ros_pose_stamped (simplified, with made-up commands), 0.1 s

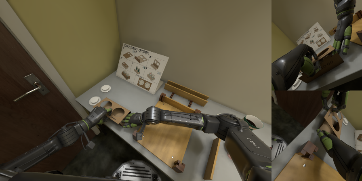R 340 20 805, -6 -13 -99, 43 89 -15, 30, tips 56 104 74, 26 144 97, 4 153 102, -18 145 97, -40 121 88. L 377 184 877, 49 -29 -83, -70 43 -56, 0, tips 19 -37 109, 20 -54 106, 6 -45 63, -10 -43 56, -22 -42 51. Base. Camera 99 7 1412, 68 5 -73, 8 -100 0
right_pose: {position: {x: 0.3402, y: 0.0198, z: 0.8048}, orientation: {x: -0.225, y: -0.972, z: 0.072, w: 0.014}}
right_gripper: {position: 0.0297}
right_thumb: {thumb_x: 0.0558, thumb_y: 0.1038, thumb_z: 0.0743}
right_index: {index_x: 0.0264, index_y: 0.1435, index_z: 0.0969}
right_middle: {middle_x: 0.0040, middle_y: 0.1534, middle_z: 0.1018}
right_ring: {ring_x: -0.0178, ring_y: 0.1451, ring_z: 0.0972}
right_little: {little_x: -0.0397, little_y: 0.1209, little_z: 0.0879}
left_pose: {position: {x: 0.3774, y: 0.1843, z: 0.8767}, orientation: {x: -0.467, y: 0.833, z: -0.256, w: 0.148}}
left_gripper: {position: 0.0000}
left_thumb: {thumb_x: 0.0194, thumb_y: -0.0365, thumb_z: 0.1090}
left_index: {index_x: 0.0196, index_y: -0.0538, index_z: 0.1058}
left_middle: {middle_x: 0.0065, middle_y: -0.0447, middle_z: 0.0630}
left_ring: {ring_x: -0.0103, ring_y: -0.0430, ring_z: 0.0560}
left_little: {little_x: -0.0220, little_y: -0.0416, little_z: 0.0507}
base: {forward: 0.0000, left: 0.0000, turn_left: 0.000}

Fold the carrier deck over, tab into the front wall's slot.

right_pose: {position: {x: 0.3368, y: 0.0148, z: 0.7961}, orientation: {x: -0.224, y: -0.969, z: 0.102, w: 0.025}}
right_gripper: {position: 0.0149}
right_thumb: {thumb_x: 0.0552, thumb_y: 0.1034, thumb_z: 0.0747}
right_index: {index_x: 0.0264, index_y: 0.1430, index_z: 0.0969}
right_middle: {middle_x: 0.0054, middle_y: 0.1355, middle_z: 0.1177}
right_ring: {ring_x: -0.0177, ring_y: 0.1447, ring_z: 0.0974}
right_little: {little_x: -0.0402, little_y: 0.1228, little_z: 0.0852}
left_pose: {position: {x: 0.3803, y: 0.1872, z: 0.8689}, orientation: {x: -0.469, y: 0.834, z: -0.250, w: 0.148}}
left_thumb: {thumb_x: 0.0193, thumb_y: -0.0516, thumb_z: 0.0971}
left_index: {index_x: 0.0198, index_y: -0.0488, index_z: 0.1059}
left_middle: {middle_x: 0.0065, middle_y: -0.0447, middle_z: 0.0629}
left_ring: {ring_x: -0.0107, ring_y: -0.0425, ring_z: 0.0556}
left_little: {little_x: -0.0216, little_y: -0.0415, little_z: 0.0506}
base: {forward: -0.0001, left: 0.0000, turn_left: 0.000}
